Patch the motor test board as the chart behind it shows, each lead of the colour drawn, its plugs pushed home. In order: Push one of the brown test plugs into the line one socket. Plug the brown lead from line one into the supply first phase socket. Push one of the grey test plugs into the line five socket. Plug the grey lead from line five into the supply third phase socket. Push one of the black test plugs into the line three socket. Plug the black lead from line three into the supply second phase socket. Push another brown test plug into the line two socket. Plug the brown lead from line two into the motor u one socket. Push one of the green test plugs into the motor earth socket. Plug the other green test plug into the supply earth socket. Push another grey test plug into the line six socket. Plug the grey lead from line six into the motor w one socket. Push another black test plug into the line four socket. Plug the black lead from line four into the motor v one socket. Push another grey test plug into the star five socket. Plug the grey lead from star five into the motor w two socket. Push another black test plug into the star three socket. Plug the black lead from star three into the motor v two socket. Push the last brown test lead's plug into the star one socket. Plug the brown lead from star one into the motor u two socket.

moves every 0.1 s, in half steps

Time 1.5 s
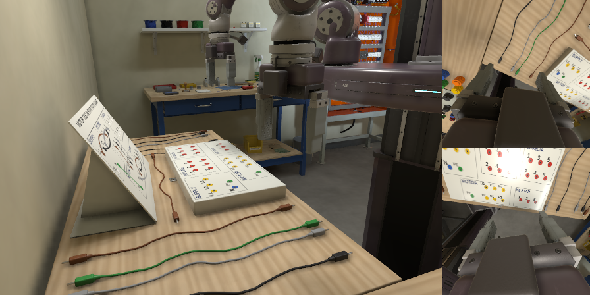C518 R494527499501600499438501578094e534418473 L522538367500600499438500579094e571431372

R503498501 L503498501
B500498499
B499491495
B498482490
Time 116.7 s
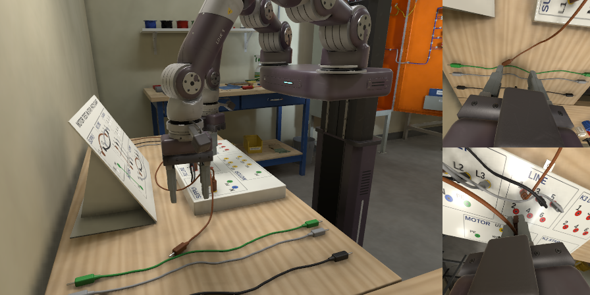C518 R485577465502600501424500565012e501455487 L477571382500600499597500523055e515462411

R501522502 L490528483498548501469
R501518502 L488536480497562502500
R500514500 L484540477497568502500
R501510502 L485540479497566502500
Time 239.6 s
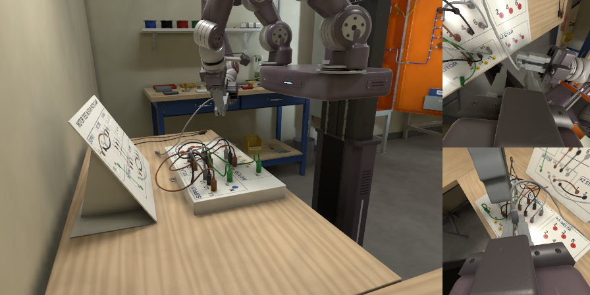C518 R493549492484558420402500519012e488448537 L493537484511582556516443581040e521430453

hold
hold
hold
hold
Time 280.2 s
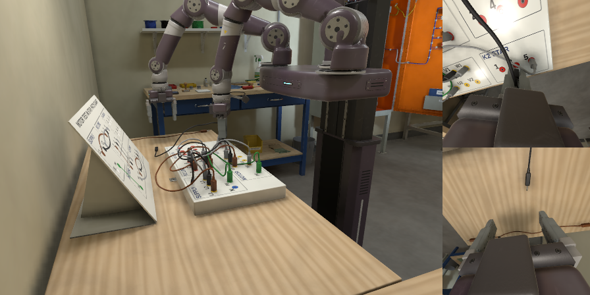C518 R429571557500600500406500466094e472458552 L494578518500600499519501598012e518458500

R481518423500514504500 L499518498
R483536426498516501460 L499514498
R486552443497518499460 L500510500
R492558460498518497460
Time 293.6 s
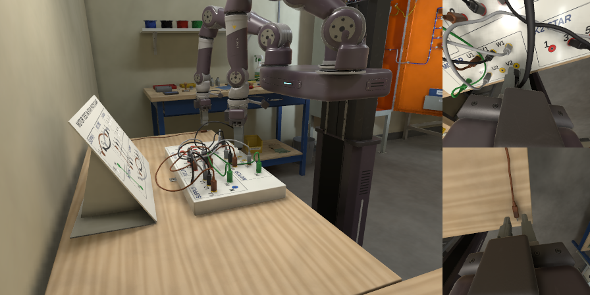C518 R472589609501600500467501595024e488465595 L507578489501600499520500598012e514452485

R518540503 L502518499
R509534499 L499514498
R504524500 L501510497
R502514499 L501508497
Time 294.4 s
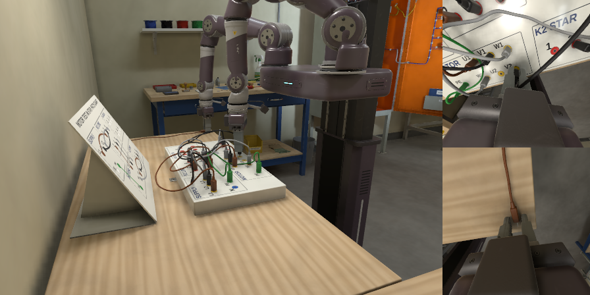C518 R474597610501600499469501595024e488472598 L507582489501600499520500598012e514455485

hold
hold
hold
hold
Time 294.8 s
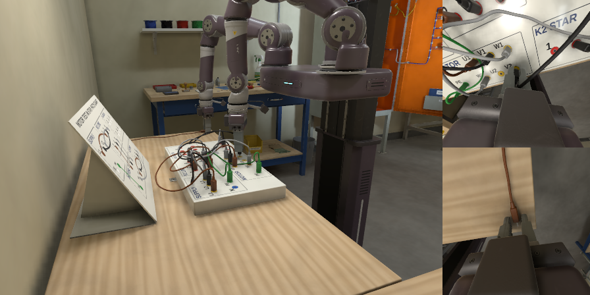C518 R474597610501600500469501595024e488472598 L507582489501600499520500598012e514455485

hold
L502512499
L503520498
L503522498
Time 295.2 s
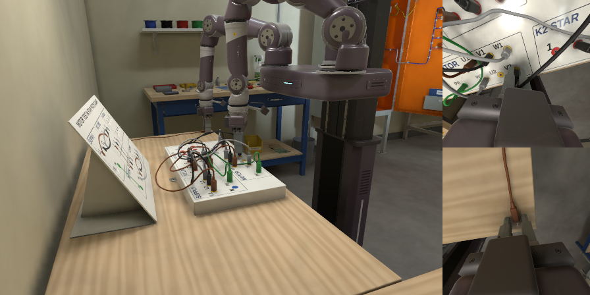C518 R474597610501600500469501595024e488472598 L507583489501600499520501598012e514456485

L503524498
L502520499
L502520499
hold
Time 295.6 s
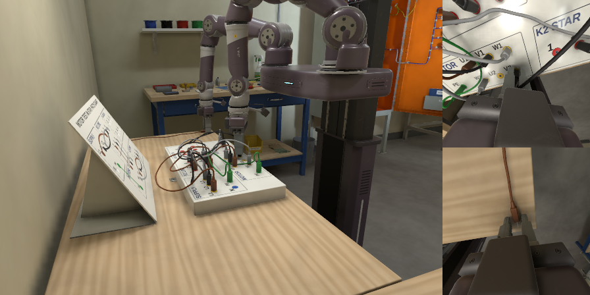C518 R474597610501600500469501595024e488472598 L508584489500600500520500598012e515458485

hold
hold
R501498497500500500476 L503510498
L503500498
L503498498
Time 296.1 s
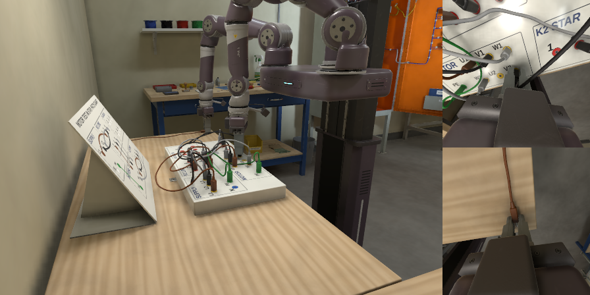C518 R474597610501600499469501595012e488472598 L507584489500600500520500598012e515457485

hold
hold
hold
R502498499
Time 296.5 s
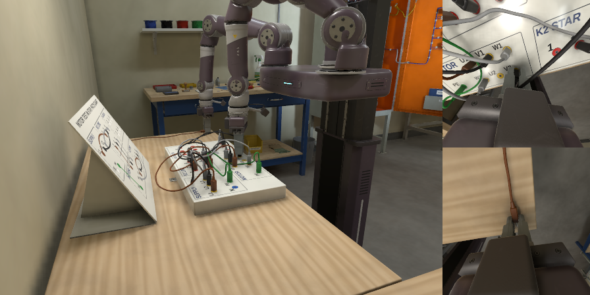C518 R474597610501600499469501595012e488472598 L507584489501600499520500598012e515457485

hold
hold
L503498498500500500512
hold
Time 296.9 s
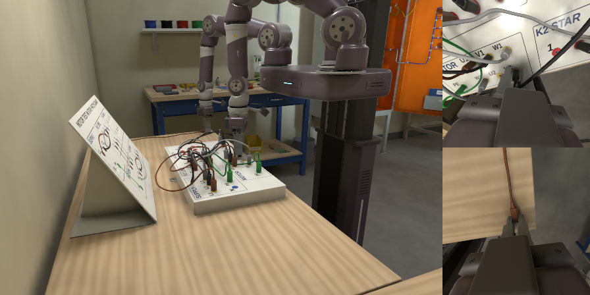C518 R474597610501600499469501595012e488472598 L508584489501600499520500598024e515457485

hold
hold
R502492499 L504496500
R502482499503500501500 L504492500
R503464498505494501500 L503482498
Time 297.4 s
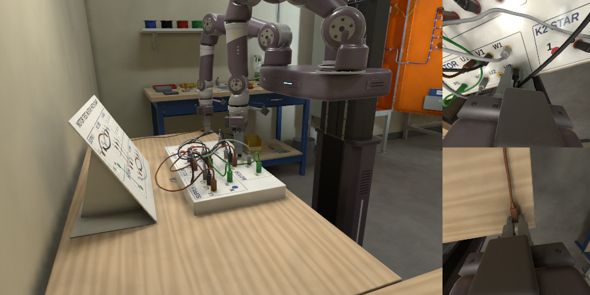C518 R474595610501600501468500595012e488470597 L508583489501600499520500598024e515456485

R504442495508486502500 L503472498
R505422490511480510500 L502460499
R508408479511474522500 L503454498
R510406470505474532500 L503452498
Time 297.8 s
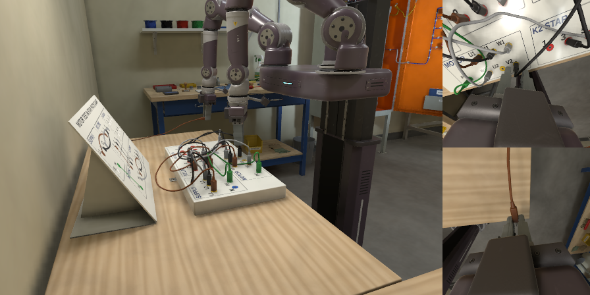C518 R475578608489599508454488588012e492455593 L508574489501600500520500598024e516449484

R513410459496478540500 L503454498500500500500
R514414449485480544500 L503456498
R513408445474482546500 L500454496504500500500
R516402441466480544500 L495450491511500498516
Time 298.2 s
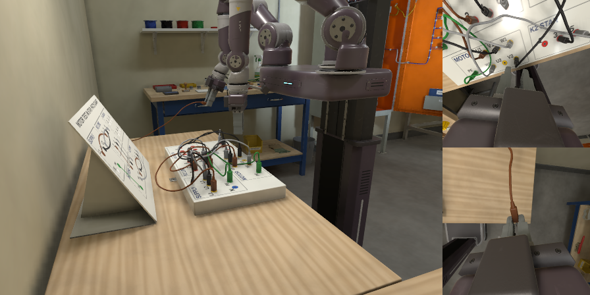C518 R477559598458591493448482583012e506439594 L507564488501600502520498598024e520440482

R518398437458476539500 L493448488518500496500
R522398435454470533500 L489448486523500495500
R525404433457460522500 L486448485526500496500
R526418431463454513500e524488497 L483446484526500496500e513470445
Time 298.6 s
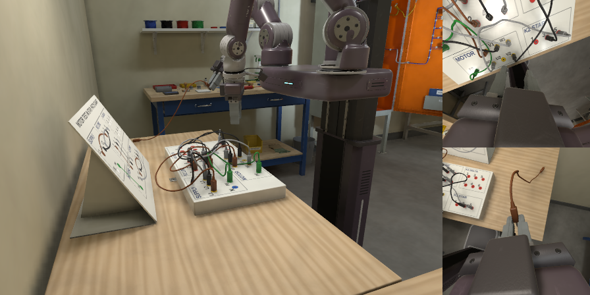C518 R481538585448573457431494573012e520429593 L505553485504598519519481596040e526432469

R525442422471454506500e503488486 L482446483527500495500
R521470408480460503500e488498484 L482446483527500495500
R517496389488468503500e473504479 L484446482527500495500
R514514377492476502500 L484446482526500493500
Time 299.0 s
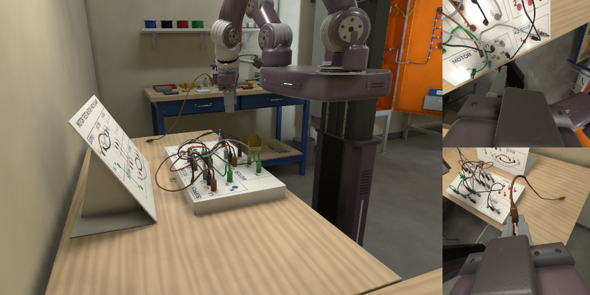C518 R485533567459566437416500554012e518427589 L501543482506593536519464591040e530427459

R514524372494480501500 L484446482526502493500
R512528373495482503500 L485450483525502494500
R514530372495482503500 L487460489521500496500
R515528371497482502500 L488476496517500497500
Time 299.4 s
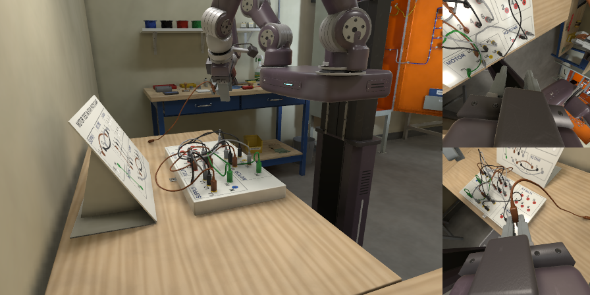C518 R488539537469562428408501540012e505433584 L497532479510584553517446583040e531426452

R515528371497482502500 L489494505511500498500
R515528371495484503500 L492508510506500499500
R514528372495484503500 L492518514
R514528377497484502500 L493522516
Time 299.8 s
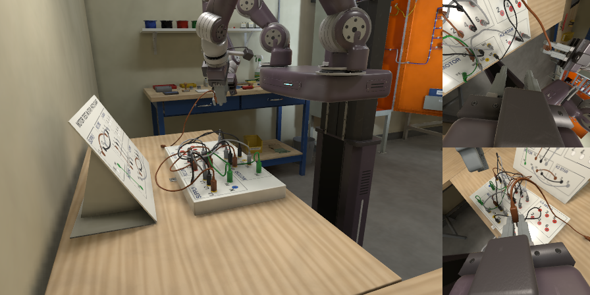C518 R490545510478560423404502528012e486443564 L495534482511582556517443580040e528429452

R515526386497484502500 L493520516
R513520406497488502500 L496516512
R510514435497492502500 L498510508
R506508464498494501500 L501504506
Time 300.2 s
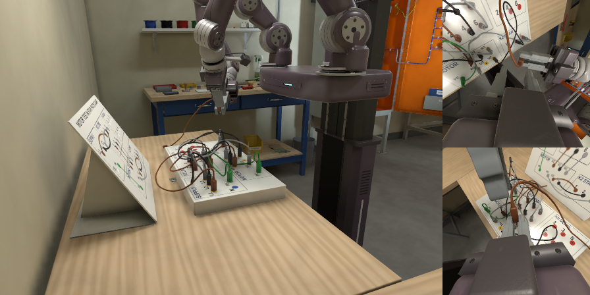C518 R493549494484558420402502521012e481449538 L493537484511582556517443580040e525431453

R502504485
L501500502
hold
hold
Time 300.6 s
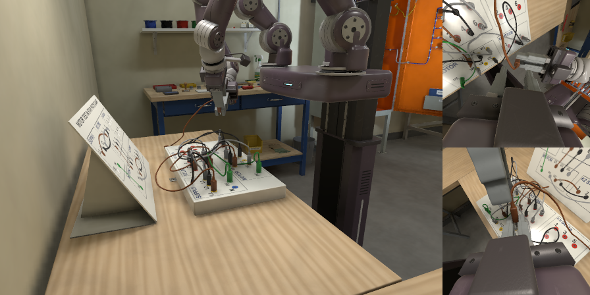C518 R493549492485558420402502519012e481450536 L493537484511582556517443580040e524432453

hold
Re539492502
Re539492502
Re539492502
Re539492502
Re539492502
R503500501
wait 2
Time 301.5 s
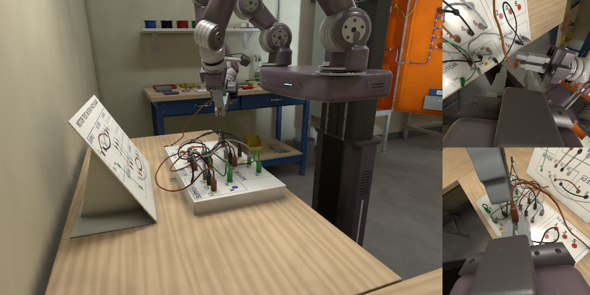C518 R493549492485558420402502519012e480450536 L493537484511582556517443580040e524432453

L500504504
L498510508502500499500
L495520515502500496500
L494526520502500496500
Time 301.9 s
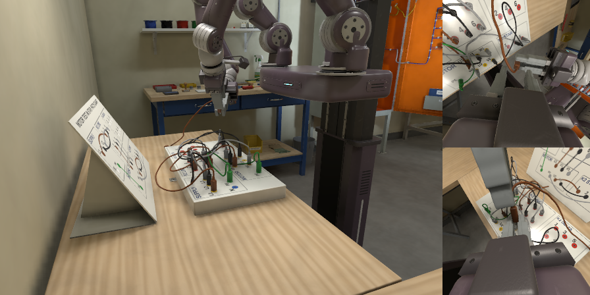C518 R493549492485558420402502519012e480450536 L492540486512581557516442580040e522434454

L495526522
L497522518503500501500
L500514512
L503508505
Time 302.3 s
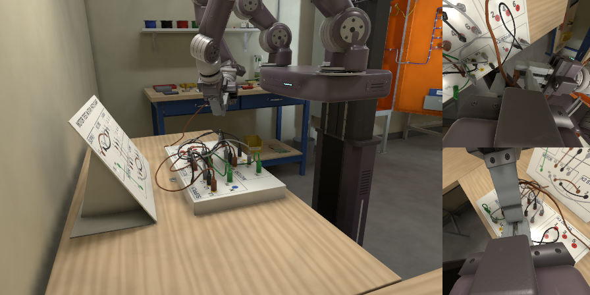C518 R493549492485558420402502519012e480450536 L491545490513580558516441579040e518438456

hold
L503500501
L503500501500500500460
hold
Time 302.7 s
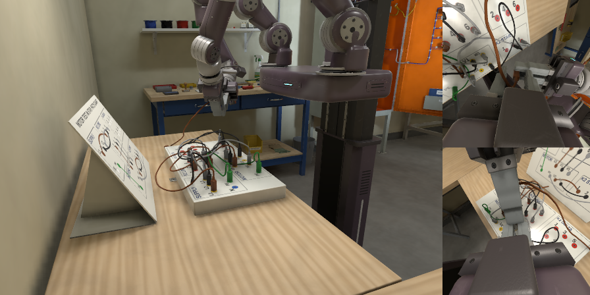C518 R493549492485558420402502519012e480450536 L491545490512580558516441579040e518439456

L502498499
hold
hold
hold
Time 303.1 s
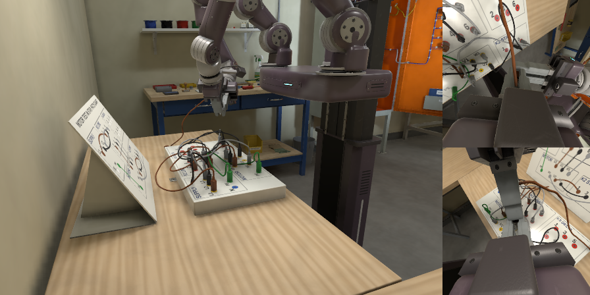C518 R493550492485558420402502519012e480450536 L491545490513580558516440579012e518439456

hold
hold
hold
R503498501501500502518
hold
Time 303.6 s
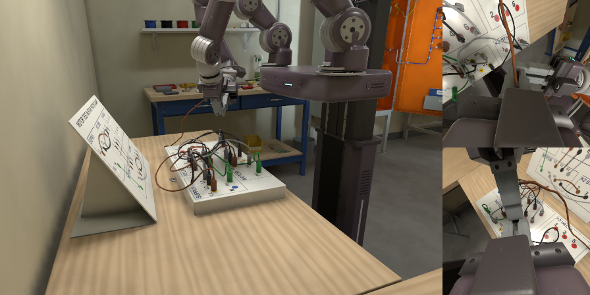C518 R493550492485558420402501519026e480450536 L491545490512580558516440579012e518439456

hold
hold
R503496505
R506490513
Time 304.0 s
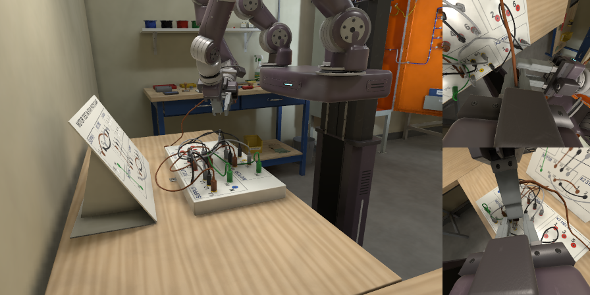C518 R493549493485558420402501519030e481450536 L491545490513580558516441579012e518439456

R503482528504498502500e515474536
R497478544511496507500e538452547 Le498502501
R486482558524492516500e559436544 L505500504496500500500e497500502
R470492565538486524500 L505506509489500502500e503494517
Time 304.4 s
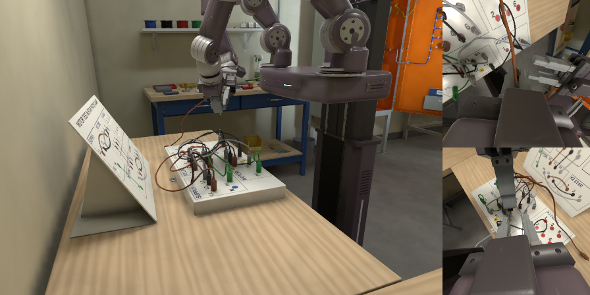C518 R491546503483566427402491515030e488441545 L491546491513582556516442580012e518438457

R452500571550480528500 L509514518480500505500
R439508572560476529500 L513526529465500507500
R432512577566476528500 L517536539453500508500
R427512584567476522500 L518542545445500510500
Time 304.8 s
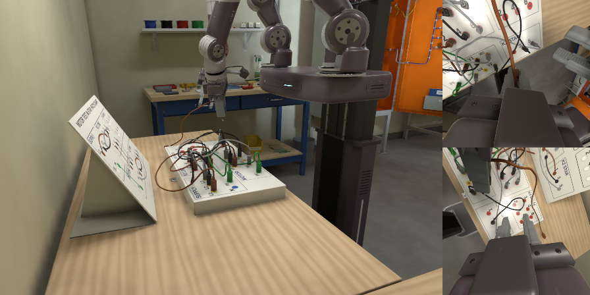C518 R477548518478587456405470489030e498429545 L494552497509594532518467593012e520437468

R420512591568478515500 L517546548447500513500
R414510597566484509500 L515550544455500511500
R417508590558490502540 L510550536470500509500
R427504580544494499540 L506548522483500506500
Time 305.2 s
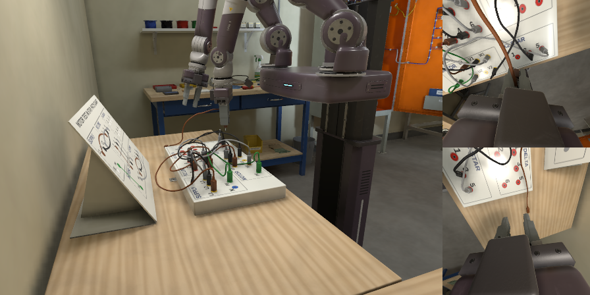C518 R460551538477597492409475466048e498429543 L496563507502600504520496598012e522442487

R432502572537498499540 L507544512490500503500
R437500566528500497531 L507536508
R445500557519502493500 L505526504498498501500
R451502551513502490500 L505520501
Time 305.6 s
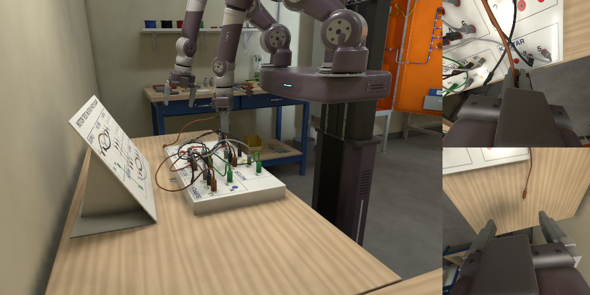C518 R448552551481598509408486462094e490432545 L497571508501600500520500598012e520449493

R452504548508502490500 L505520501498500501500
R447522556502502485500 L503516501
R445544559494502478500 L502512499
R452564548486502481500
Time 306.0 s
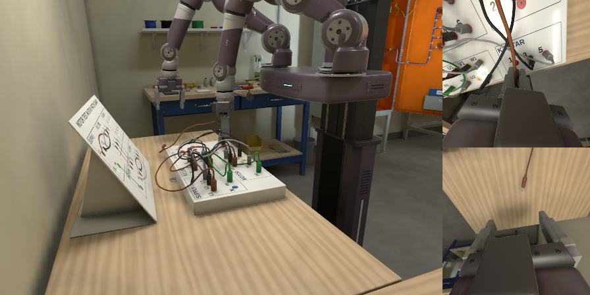C518 R437559562494600507407497464094e482442552 L497574509501600499520500598012e519452494

R464572534483500484500
R479560520489500490500 L503498498
R492538510495500496500
R499516503
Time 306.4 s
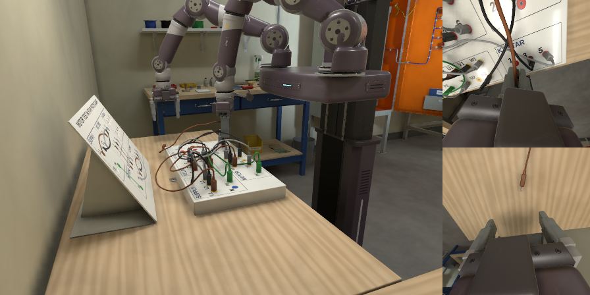C518 R432570566502600500407501464094e474457558 L497574509501600499520500598012e519452494

R503506501
R500500500
hold
hold
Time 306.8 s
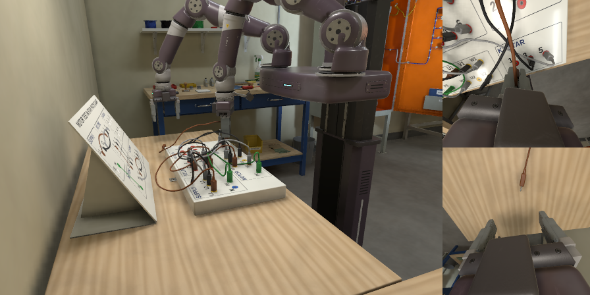C518 R432571566501600500407501464094e474458559 L497574509501600499520500598012e519452494

hold
hold
hold
R503496498
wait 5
R502502492500502500460 L502512496
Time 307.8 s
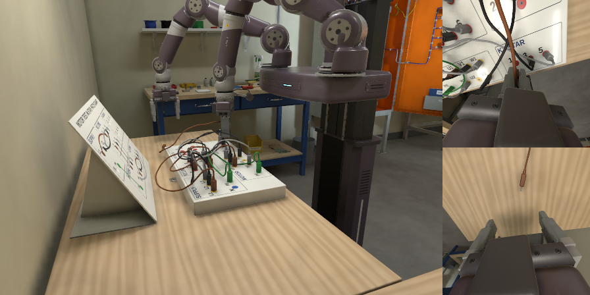C518 R432571566501600500407501464094e474457558 L497574509501600499520500598012e519452494

R501508483500506500460 L502524496
R497518469500510500460 L501526497
R496528455501516502466 L501522497
R496538444501522502500 L501518497
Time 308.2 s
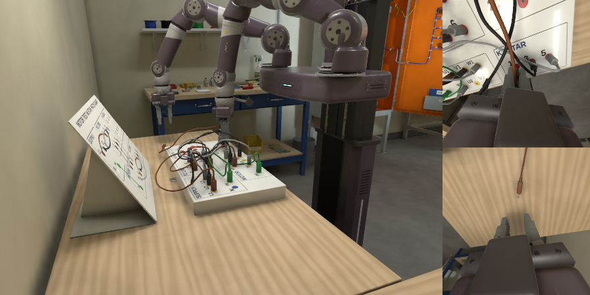C518 R431575560501600500404501471024e472461555 L497579508501600499520500598012e517457495

R496542439500524500500 L500514500
R498540443500522500500 L500510500500500500500
R498534450498518501500
R497522464498514501500 L501506497
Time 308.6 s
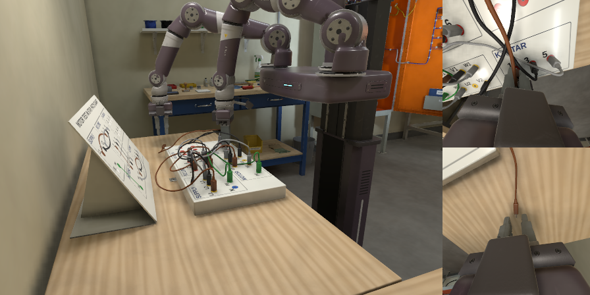C518 R430583549501600501401501486024e469468547 L497582508501600500520500598012e516459496

R498512478501508502500
R500504488
hold
hold
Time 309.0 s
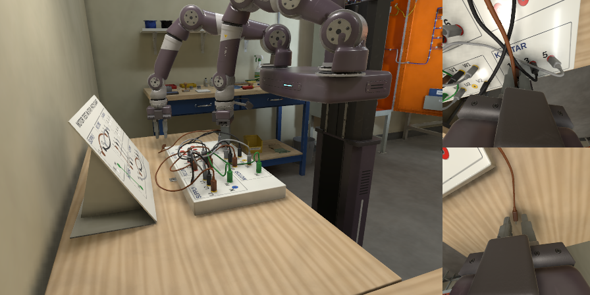C518 R430585546500600501401501490024e469470545 L497582508501600500520500598012e516459496

hold
hold
R503504505500504500506 L501508497
R504510514497508499500 L502516499
R505520527497510499500 L502520499
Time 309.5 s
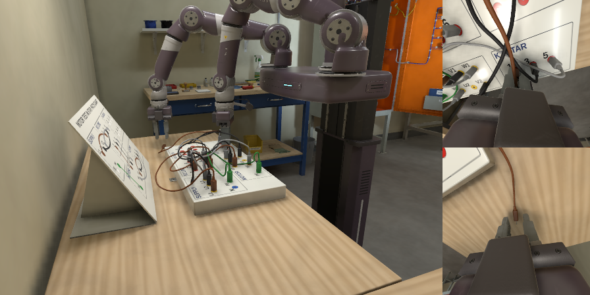C518 R430587547501600500400501493030e468471547 L497583508501600500520500598012e516460496

R504526537500512500500 L501520497
R504530530500512500500 L501518497
R501530518500508500500 L501520497
R500530507
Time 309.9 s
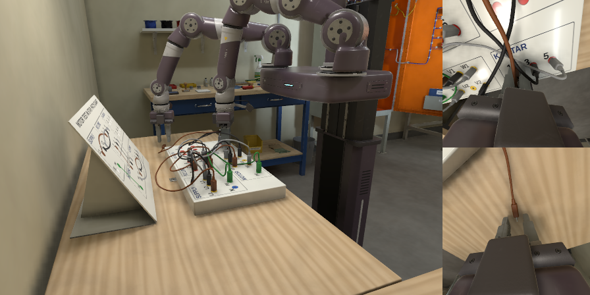C518 R431593553501600499400501500030e467477551 L497584508501600500520500598012e515461496

R499528503
R500520500
R499510498
R499504498
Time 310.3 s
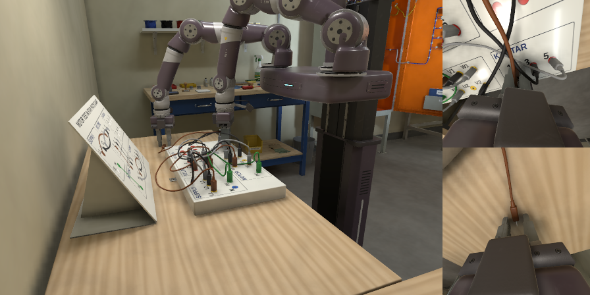C518 R431598554501600500400501501030e467481551 L497584508501600500520500598012e515461496

hold
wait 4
R497500499
hold
hold
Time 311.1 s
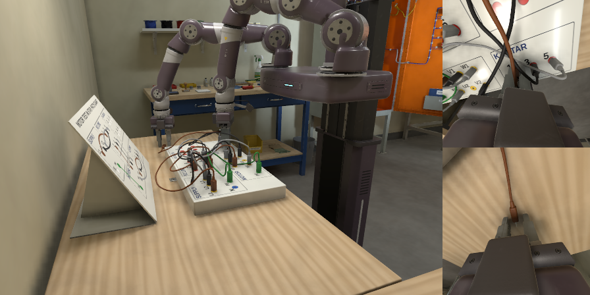C518 R431598554501600500400501501030e467481551 L497584508501600500520500598012e515461496

hold
R499500498500500500470 L502510499
L502500499
L502498499
hold
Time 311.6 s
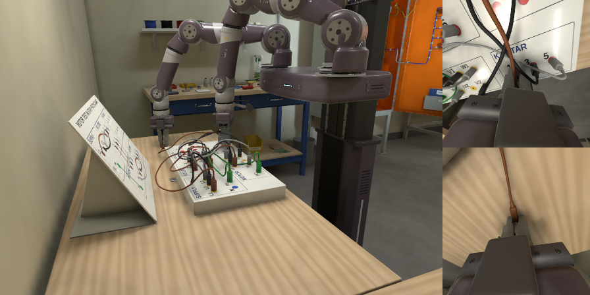C518 R430598554501600500400501501012e467481551 L497584508501600499520500598012e516461496

hold
hold
hold
L502498499500500500512
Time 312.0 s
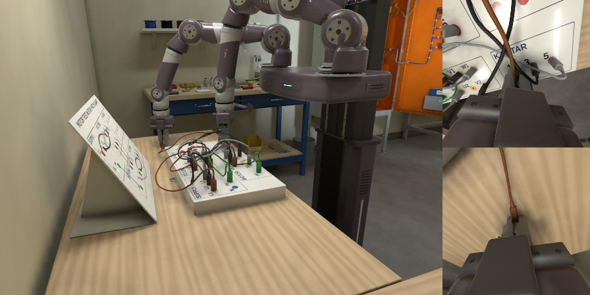C518 R430598554501600500400501501012e467481551 L497584508501600499520500598012e516461496

hold
hold
L503498498
R502494499 L503494498
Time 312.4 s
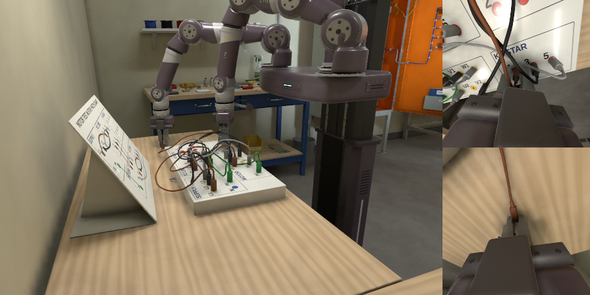C518 R430598554501600500400501501012e467481551 L497584508501600499520501598024e516460496

R502482499 L502486499
R503460498503500505500 L502472499
R507438496508500509500 L503454498
R518422487513498513500 L505436497503500501500
